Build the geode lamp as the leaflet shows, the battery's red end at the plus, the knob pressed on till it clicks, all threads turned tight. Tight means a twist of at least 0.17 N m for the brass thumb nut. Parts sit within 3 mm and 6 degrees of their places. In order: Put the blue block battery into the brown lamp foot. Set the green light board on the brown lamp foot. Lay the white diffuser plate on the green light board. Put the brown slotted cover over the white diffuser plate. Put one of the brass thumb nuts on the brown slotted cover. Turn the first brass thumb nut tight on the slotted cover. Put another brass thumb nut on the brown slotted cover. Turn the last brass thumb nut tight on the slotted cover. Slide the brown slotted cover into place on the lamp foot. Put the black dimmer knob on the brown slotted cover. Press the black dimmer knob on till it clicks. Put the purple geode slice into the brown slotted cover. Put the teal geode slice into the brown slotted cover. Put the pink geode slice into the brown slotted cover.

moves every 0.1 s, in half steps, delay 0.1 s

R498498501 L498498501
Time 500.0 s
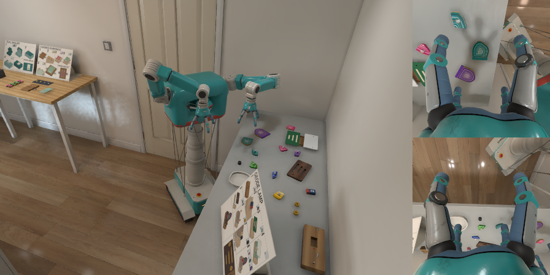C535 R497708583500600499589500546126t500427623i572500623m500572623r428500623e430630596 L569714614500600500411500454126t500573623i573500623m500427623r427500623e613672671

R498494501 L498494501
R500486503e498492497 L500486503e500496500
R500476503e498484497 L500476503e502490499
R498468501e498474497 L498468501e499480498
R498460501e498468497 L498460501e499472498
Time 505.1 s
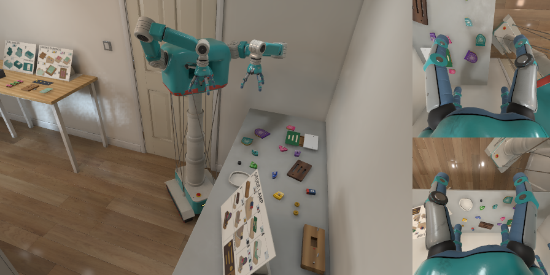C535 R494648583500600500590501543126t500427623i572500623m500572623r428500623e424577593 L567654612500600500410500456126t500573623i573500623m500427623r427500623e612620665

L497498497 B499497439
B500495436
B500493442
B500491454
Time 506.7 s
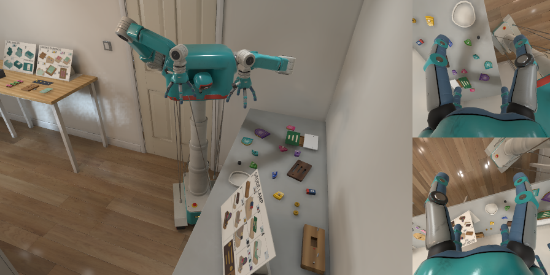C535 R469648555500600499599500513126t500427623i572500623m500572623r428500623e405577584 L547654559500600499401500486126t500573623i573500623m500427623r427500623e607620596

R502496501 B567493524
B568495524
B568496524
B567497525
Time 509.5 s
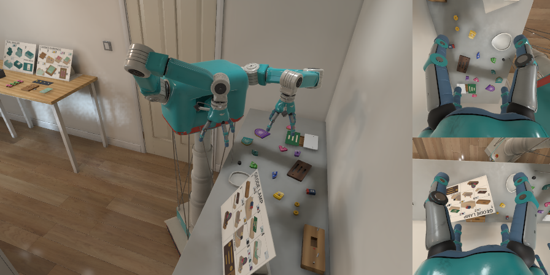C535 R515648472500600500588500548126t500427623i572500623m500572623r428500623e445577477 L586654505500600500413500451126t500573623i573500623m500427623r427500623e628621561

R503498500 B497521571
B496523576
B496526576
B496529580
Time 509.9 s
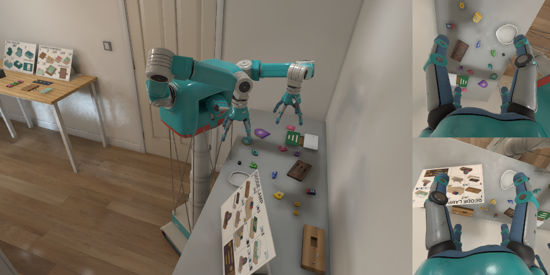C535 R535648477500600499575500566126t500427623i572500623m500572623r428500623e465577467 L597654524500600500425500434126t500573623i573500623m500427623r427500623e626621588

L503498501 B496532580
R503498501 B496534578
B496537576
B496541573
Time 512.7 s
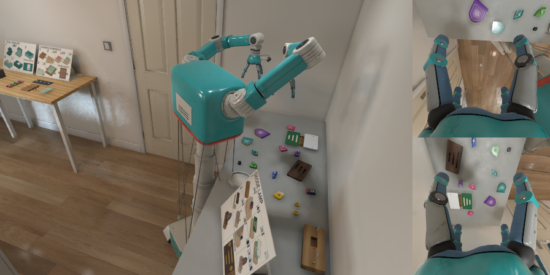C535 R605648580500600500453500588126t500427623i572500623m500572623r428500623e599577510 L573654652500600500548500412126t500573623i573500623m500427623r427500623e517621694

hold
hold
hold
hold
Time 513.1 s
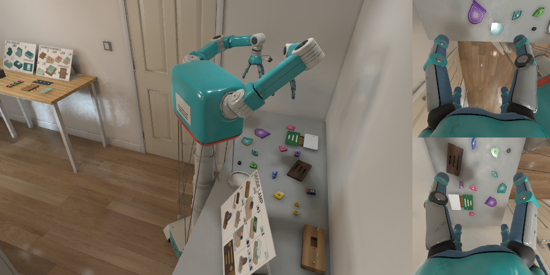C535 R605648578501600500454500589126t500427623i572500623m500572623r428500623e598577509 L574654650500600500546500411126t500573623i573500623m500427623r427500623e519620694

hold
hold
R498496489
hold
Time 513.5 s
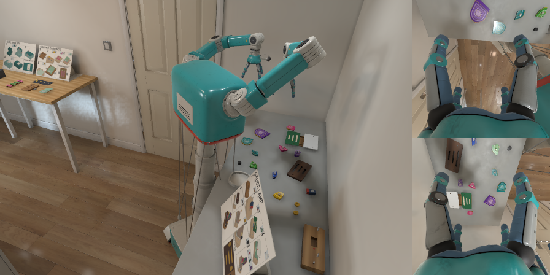C535 R606648579500600499455501590126t500427623i572500623m500572623r428500623e598577508 L576655651500600500545500411126t500573623i573500623m500427623r427500623e521621695

R490496504
R500498508 B501500498 E498499
R506500500 L507500502 E482498
R506498480501502501500 L514498483501502501500 E453495
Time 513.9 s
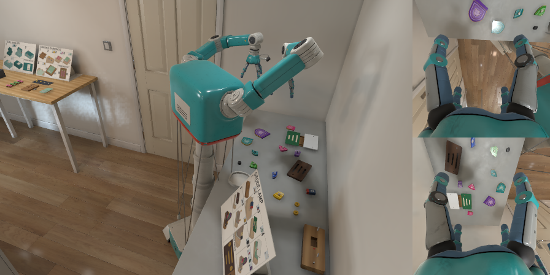C535 R604648579501600499455501589126t500427623i572500623m500572623r428500623e597577508 L573654652501600500545499411126t500573623i573500623m500427623r427500623e519620694

R500498483 L504496484 E419491
R489494504 L487496502 E389487
R492496511498498499500 L489498509498498499500 E368485
L498498504 E358484
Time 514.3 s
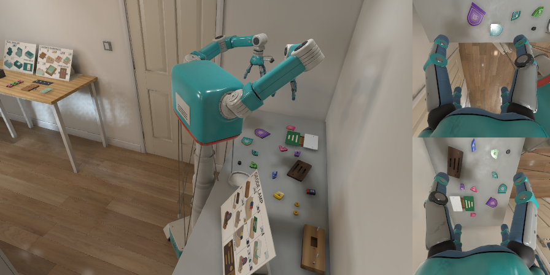C535 R605648575500600500458500591126t500427623i572500623m500572623r428500623e596577506 L577654648500600501543500410126t500573623i573500623m500427623r427500623e523620693

E362485
E379486
E407489
E443493
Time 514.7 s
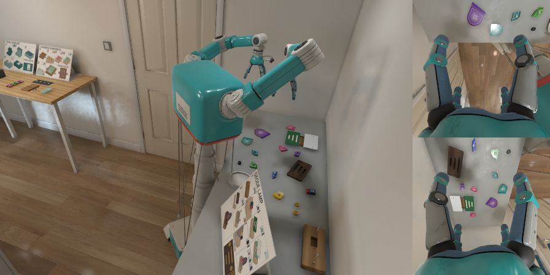C535 R605648575500600500457500590126t500427623i572500623m500572623r428500623e596577506 L577654649500600500543500410126t500573623i573500623m500427623r427500623e523621694

hold
R502498499 L499498498
hold
hold
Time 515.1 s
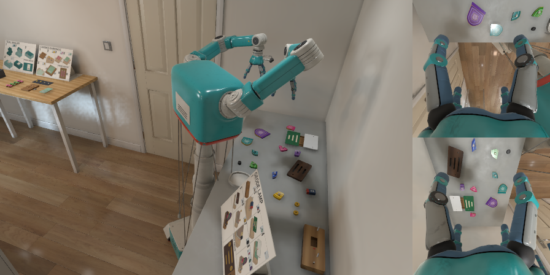C535 R605648576500600500457500590126t500427623i572500623m500572623r428500623e596577506 L577654649500600500543500410126t500573623i573500623m500427623r427500623e523621694

hold
hold
R503512489500502500500t500503500i497500500m500497500r503500500
R510526478500506500500t500512500i489500500m500488500r511500500 L498498501
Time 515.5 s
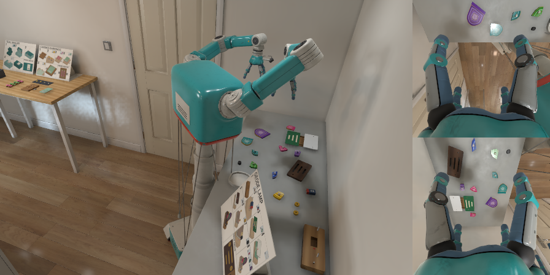C535 R605648576500600500457500590126t500427623i572500623m500572623r428500623e596577506 L577654649500600500543500410126t500573623i573500623m500427623r427500623e523621694

R518542465500508500500t500512500i488500500r512500500
R524554455502512499500t500510499i490500499m500490499r510500499
R527566446500514500500t500506499i490500499m500490499r510500499
R530574441500516500500t500505500i489500500m500489500r511500500
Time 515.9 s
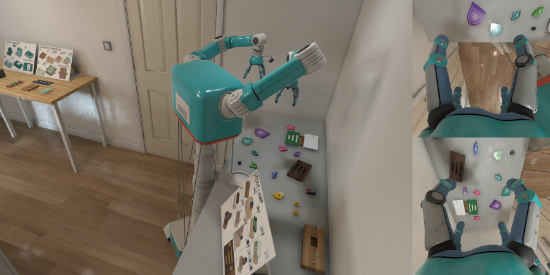C535 R609657569500600500463500593106t500440623i560500623m500560623r440500623e598581501 L577654649500600500543500410126t500573623i573500623m500427623r427500623e523621694

R532576440500516500500t500505500i488500500m500488500r512500500
R532576440500516500500t500506500i488500500m500488500r512500500
R532576440500516500500t500507500i488500500m500488500r512500500
R532574440500514500500t500508500i494500500m500494500r506500500
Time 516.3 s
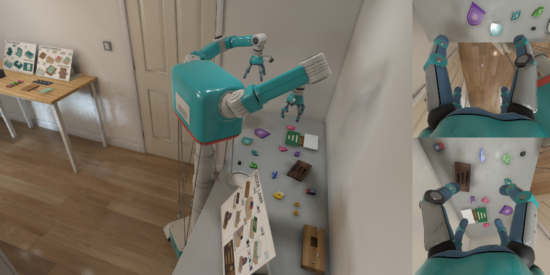C535 R617674556500600500475500597086t500447623i547500623m500547623r453500623e602588493 L577654649500600500543500410126t500573623i573500623m500427623r427500623e523621694

R534574439499514498500t500509500i495500500m500495500r505500500
R534574439501516497500t500509500i496500500m500496500r504500500e512532477
R532576440502516499500t500501500i498500500m500498500r502500500e514538477
R532576440500516500500t500509499i484500497m500484497r516500497e516552470
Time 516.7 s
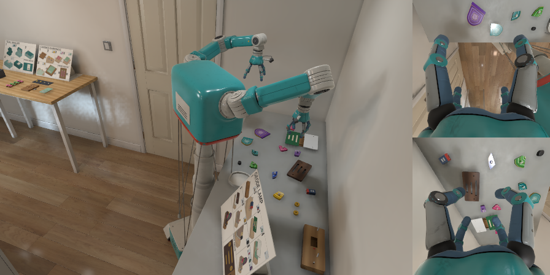C535 R624692543500600500486500599068t500458623i539500623m500539623r461500623e606595487 L577654649500600500543500410126t500573623i573500623m500427623r427500623e523621694

R534576439500516500500t500503500i499500500m500499500r501500500e515560466
R534574441500516500500t500509499i490500498m500490498r510500498e512564463
R532574440500516500500t500501500i506500501m500506501r494500501e509558470
R532574442501516497500
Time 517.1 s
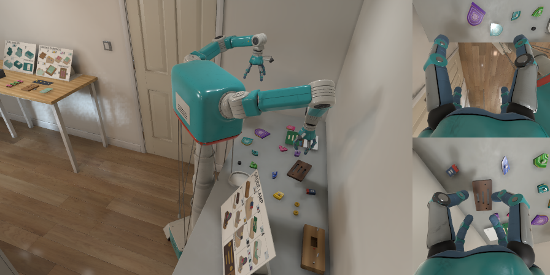C535 R632709529500600500498500600055t500464623i532500622m500532622r468500622e609608480 L577654649500600500543500410126t500573623i573500623m500427623r427500623e523621694

R534576439499516498500t500498501
R532578440500516500500
R529580445500516500500
R527582452500514500500
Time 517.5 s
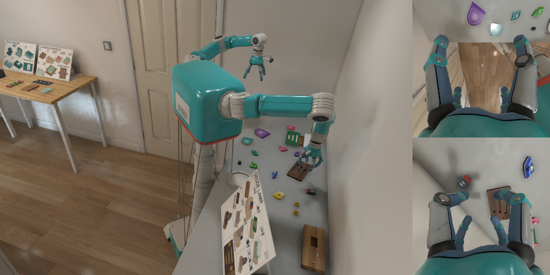C535 R639726516500600500510500600059t500463623i536500623m500536623r464500623e611619476 L577654649500600500543500410126t500573623i573500623m500427623r427500623e523621694

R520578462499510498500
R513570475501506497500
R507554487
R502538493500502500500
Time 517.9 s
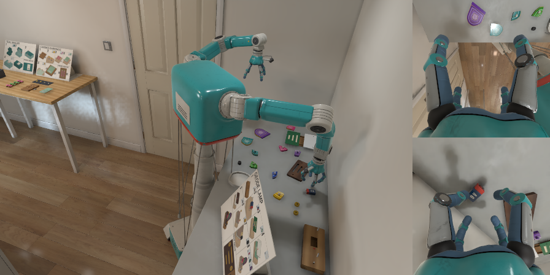C535 R644744508500600500518500598060t500463623i537500623m500537623r463500623e613632478 L577654649500600500543500410126t500573623i573500623m500427623r427500623e523621694

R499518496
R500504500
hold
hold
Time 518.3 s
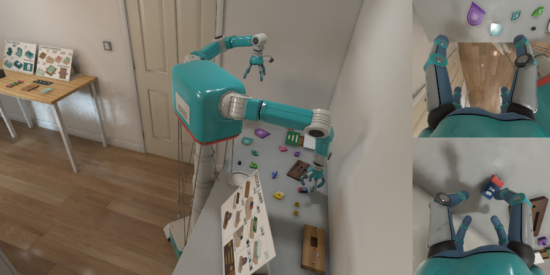C535 R645750507500600500518500598060t500463623i537500623m500537623r463500623e613637479 L577654649500600500543500410126t500573623i573500623m500427623r427500623e523621694

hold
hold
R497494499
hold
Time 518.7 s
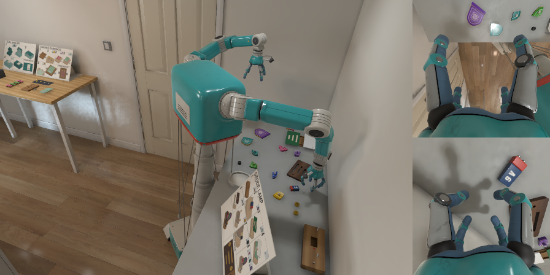C535 R645750507500600500518500598060t500463623i537500623m500537623r463500623e613637479 L577654649500600500543500410126t500573623i573500623m500427623r427500623e523621694

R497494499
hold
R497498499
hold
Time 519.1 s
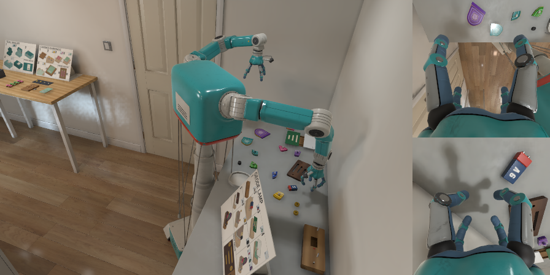C535 R644749507500600500518500598060t500463623i537500623m500537623r463500623e613636479 L577654649500600500543500410126t500573623i573500623m500427623r427500623e523621694

R496494499500492500500
R494488500500480500500
R490482503500464500500
R487476504501448497500
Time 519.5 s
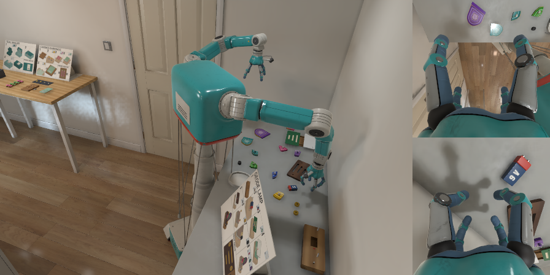C535 R644748507500600500511500599060t500463623i537500623m500537623r463500623e613636478 L577654649500600500543500410126t500573623i573500623m500427623r427500623e523621694

R482470503501434497500
R482470503500426500500
R480472504500422500500e495478491
R480474504499420498500
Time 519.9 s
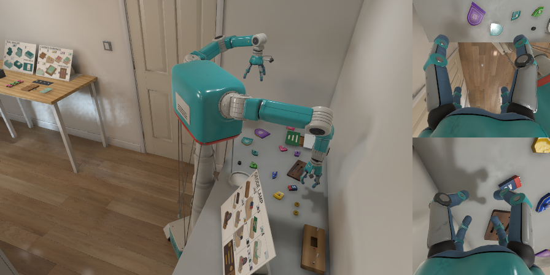C535 R641743508500600500465500594060t500463623i537500623m500537623r463500623e612632475 L577654649500600500543500410126t500573623i573500623m500427623r427500623e523621694

R480476504499420498500
R480480504500420500500
R480484504500420500500e489498478
R480486504502420499500
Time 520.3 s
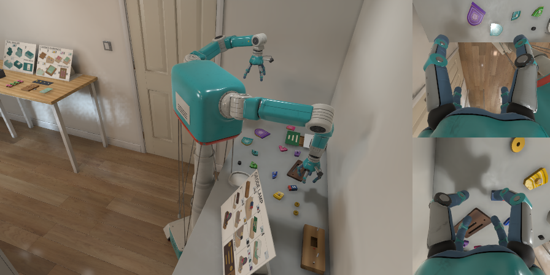C535 R637738509500600500418500557060t500463623i537500623m500537623r463500623e610628473 L577654649500600500543500410126t500573623i573500623m500427623r427500623e523621694

R478490503502420499500
R480492504499420498500
R480496504499420498500
R480498504500420500500e501494502
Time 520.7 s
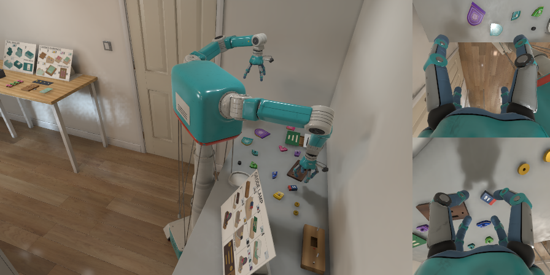C535 R633737510500600500400500500060t500463623i537500623m500537623r463500623e609628470 L577654649500600500543500410126t500573623i573500623m500427623r427500623e523621694

R480500504500420500500e501498504
R480502504502420499500e501498504
R478506505502420499500e505500509
R478510505501420497500e503510503
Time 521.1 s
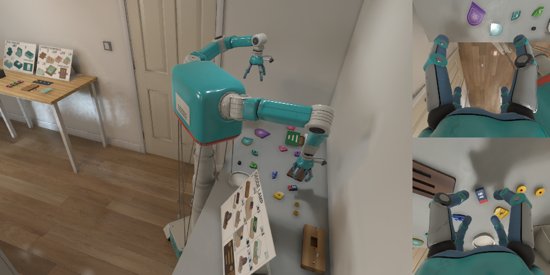C535 R629737511500600500418500442060t500463623i537500623m500537623r463500623e609627470 L577654649500600500543500410126t500573623i573500623m500427623r427500623e523621694

R480516504499420498500e501520497
R480520502500420500500
R480524504500424500500
R482530503500434500500
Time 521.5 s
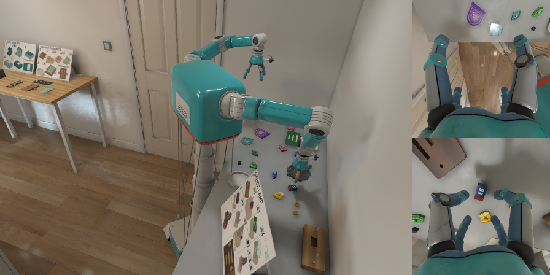C535 R625741512500600500466500406060t500463623i537500623m500537623r463500623e609630471 L577654649500600500543500410126t500573623i573500623m500427623r427500623e523620694

R486534502502448499500
R492534500502468499500
R496526499500484500500
hold
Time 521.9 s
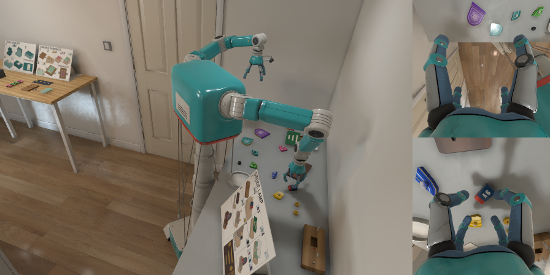C535 R622749512500600500505500400060t500463623i537500623m500537623r463500623e611635474 L577654649500600500543500410126t500573623i573500623m500427623r427500623e523620694

R498500501
hold
hold
R503510495
R506524492
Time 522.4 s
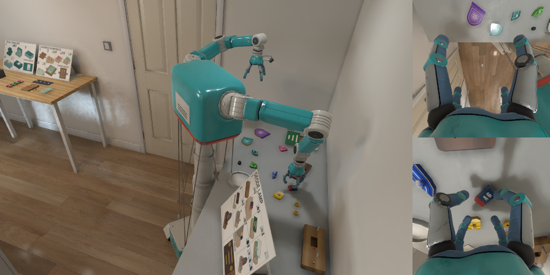C535 R622750513500600500507500400060t500463623i537500623m500537623r463500623e611636475 L577654649500600500543500410126t500573623i573500623m500427623r427500623e523620694

R506534492
R503538497e505528517
R501532497e506522519
R499520498e504516511
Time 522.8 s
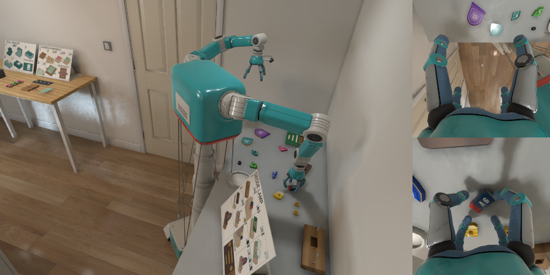C535 R623758511500600500507500400060t500463623i537500623m500537623r463500623e612641477 L577654649500600500543500410126t500573623i573500623m500427623r427500623e523621694

R498508501e498512501
R497502499e497508497
Re501500502
Rt500505500i496500500m500496500r504500500
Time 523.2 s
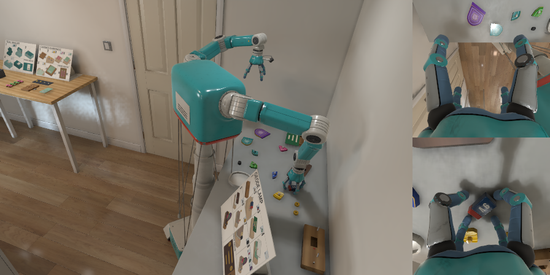C535 R623761511500600500507500400060t500463623i537500623m500537623r463500623e612644478 L577654649500600500543500410126t500573623i573500623m500427623r427500623e523620694

Ri495500500m500495500r505500500
R500496500t500506500i495500500r505500500
Rt500506500i495500500m500495500r505500500
Rt500506500i495500500m500495500r505500500
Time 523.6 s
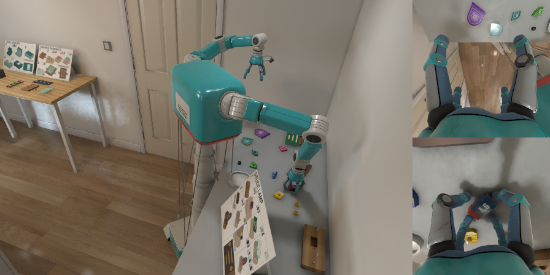C535 R623761511500600500507500400051t500468623i533500623m500533623r467500623e612644478 L577654649500600500543500410126t500573623i573500623m500427623r427500623e523621694

Rt500506500i495500500m500495500r505500500
Rt500506500i499500500m500495500r505500500
Rt500506500i501500500m500495500r499500500
Rt500506500m500495500r499500500
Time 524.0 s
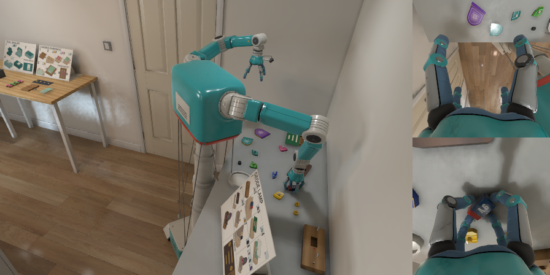C535 R623761511500600500507500400038t500476623i530500623m500527623r471500624e612644479 L577654649500600500543500410126t500573623i573500623m500427623r427500623e523621694

Rt500506500m500495500
Rt500506500i499500500m500495500
Rt500506500m500495500
Rt500501500m500495500
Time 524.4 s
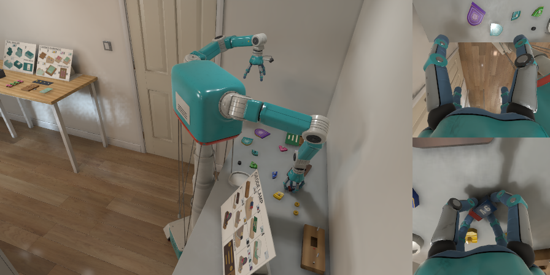C535 R623761511500600500507500400025t500483624i531500623m500522623r470500624e612644479 L577654649500600500543500410126t500573623i573500623m500427623r427500623e523621694

Rt500505497i493500498m500494497r507500498
Rt500509495i487500496m500488494r514500496
Rt500513493i482500493m500484491r518500493
Ri484500494m500484492
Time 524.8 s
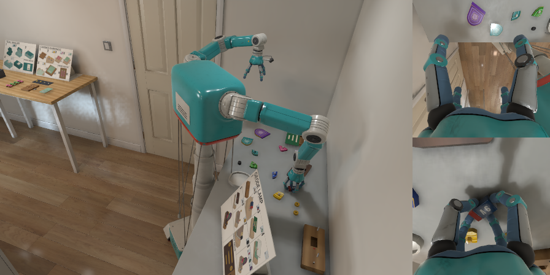C535 R623761511500600500507500400022t500484623i529500623m500520623r472500623e612644479 L577654649500600500543500410126t500573623i573500623m500427623r427500623e523621694

Rm500485493r516500494
Rr515500495
hold
hold
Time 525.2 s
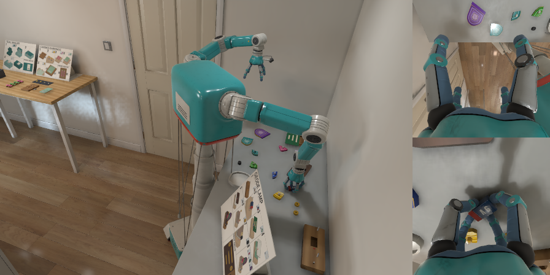C535 R623761511500600500507500400021t500485623i528500623m500519622r473500623e612644479 L577654649500600500543500410126t500573623i573500623m500427623r427500623e523621694

R497480499
R499458498
R500438492501496497500e486464460
R497428478499490498500e479456446
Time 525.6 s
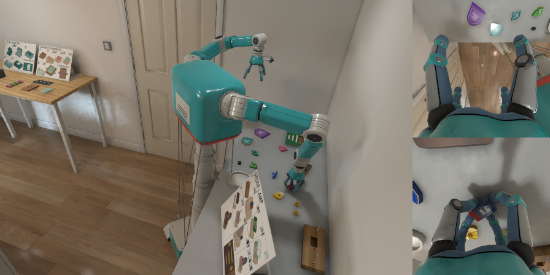C535 R623757511500600500507500400021t500485623i528500623m500519622r473500623e612640477 L577654649500600500543500410126t500573623i573500623m500427623r427500623e523621694

R499436448500480500500e473448446
R497452421500470500500e460458433
R498468404500464500500e449472424
R496482399500462500500e451480436
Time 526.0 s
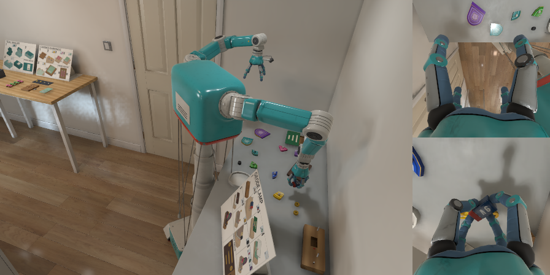C535 R623744501501600500522500402021t500485623i528500623m500519622r473500623e606630464 L577654649500600500543500410126t500573623i573500623m500427623r427500623e523620694

R497488396500460500500
R498488398499460498500e450484448
R497488396499460498500e449488451
R497488396500460500500
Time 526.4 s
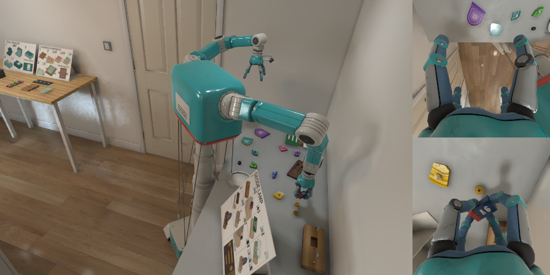C535 R622741478500600500549500413021t500485623i528500623m500519622r473500623e595626450 L577654649500600500543500410126t500573623i573500623m500427623r427500623e523621694

R498488398500460500500
R500488398499460498500
R500488398499458498500
R497490394499458498500
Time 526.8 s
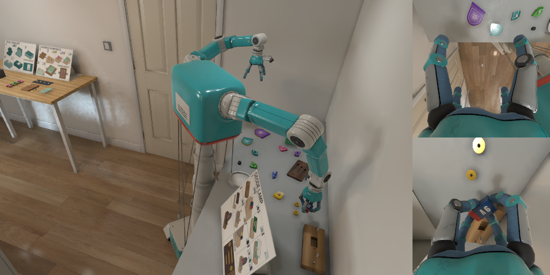C535 R622739456500600500572500431021t500485623i528500623m500519622r473500623e585624443 L577654649500600500543500410126t500573623i573500623m500427623r427500623e523621694

R497494396499460498500
R496500401498462501500
R497514423498468501500
R499530450500478500500
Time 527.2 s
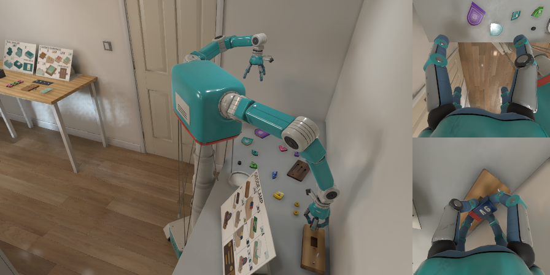C535 R621738433500600500589500455021t500485623i528500623m500519622r473500623e581624440 L576654649500600500543500410126t500573623i573500623m500427623r427500623e523621694

R499536465500486500500e508544498
R498536482499492498500e498540494
R496528493i485499495m501485493r515499495e496530495
R497512499500498500500i485499495m501485493r515499495e499516498
